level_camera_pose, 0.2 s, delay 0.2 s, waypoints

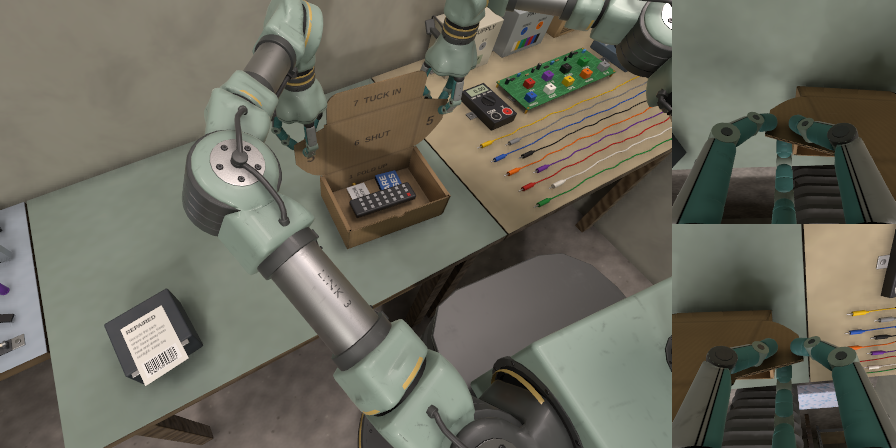R 218 571 650, 0 100 0, 99 0 -16, 18, tips 0 -17 146, 15 8 147, -15 9 147. L -60 572 532, 0 100 1, 56 -1 83, 16, tips 0 15 147, 15 -8 147, -14 -8 147. Base. Camera 763, 1 85 52, 100 -1 0
R555643412500600500599500484018t500500500i500500500m500500500 L485643383500600501556499583016t500500500i500500500m500500500 B500500500

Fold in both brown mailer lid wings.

R555643413500600500599500484003t500508500i492495500m508495500 L485643383501600500556499583000t500494500i491505499m508505499
